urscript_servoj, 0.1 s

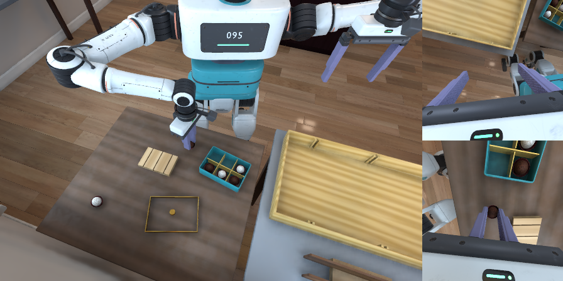R joints 94 44 -104 130 -95 79 27, 325 -150 38, 0 0 -100, 86 -52 0, 26. L joints 148 74 -106 121 -54 115 -126, 280 329 309, 0 0 -100, 0 -100 0, 128. Torso joints 318. Base. Camera 774 -105 735, -55 4 -84, 4 100 2
servoj([1.6382, 0.7697, -1.8176, 2.2699, -1.6602, 1.3853, 0.4725]) # right
rq_move(204) # right
servoj([2.5895, 1.2926, -1.8450, 2.1180, -0.9338, 2.0142, -2.2052]) # left
rq_move(0) # left
set_torso([0.318])
set_base([0.000, 0.000, 0.0000])

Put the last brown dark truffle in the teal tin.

servoj([1.6828, 0.7508, -1.7455, 2.2176, -1.5223, 1.4228, 0.4238]) # right
rq_move(211) # right
servoj([2.5889, 1.2930, -1.8454, 2.1173, -0.9347, 2.0143, -2.2065]) # left
